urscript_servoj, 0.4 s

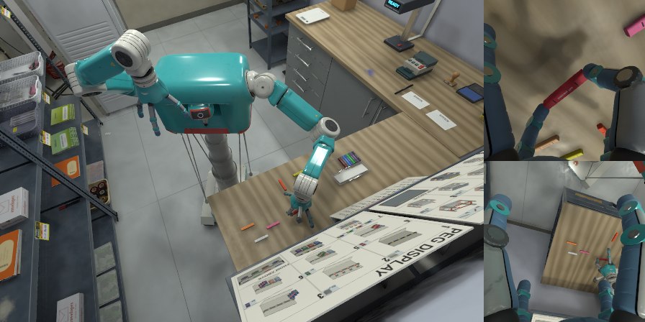R joints 128 32 -64 69 125 -115 -13, 353 -24 501, 0 0 -100, 0 100 0, 126, tips 0 -73 123, 72 0 123, 0 72 123, -72 0 123. L joints 34 60 -26 93 -112 98 -29, 460 426 46, 1 -1 -100, 58 -81 2, 56, tips 0 35 123, 85 0 117, 0 -35 123, -86 0 116. Torso joints 522. Base. Camera 873 299 1027, -55 -11 -83, -7 99 -8
servoj([2.2382, 0.5599, -1.1182, 1.1959, 2.1874, -2.0134, -0.2209]) # right
rq_move(0) # right
set_thumb([0.000, -0.073, 0.123]) # right
set_index([0.072, 0.000, 0.123]) # right
set_middle([0.000, 0.072, 0.123]) # right
set_ring([-0.072, 0.000, 0.123]) # right
servoj([0.5936, 1.0406, -0.4570, 1.6208, -1.9601, 1.7169, -0.5009]) # left
rq_move(142) # left
set_thumb([0.000, 0.035, 0.123]) # left
set_index([0.085, 0.000, 0.117]) # left
set_middle([0.000, -0.035, 0.123]) # left
set_ring([-0.086, 0.000, 0.116]) # left
set_torso([0.522])
set_base([0.000, 0.000, 0.0000])

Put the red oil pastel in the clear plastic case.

servoj([0.1813, 1.2688, -0.1302, 1.8421, -1.8372, 1.6549, -0.0955]) # left
rq_move(172) # left
set_thumb([0.000, 0.028, 0.121]) # left
set_index([0.079, 0.000, 0.120]) # left
set_middle([0.000, -0.026, 0.121]) # left
set_ring([-0.085, 0.000, 0.118]) # left
set_base([0.000, 0.000, -0.0002])
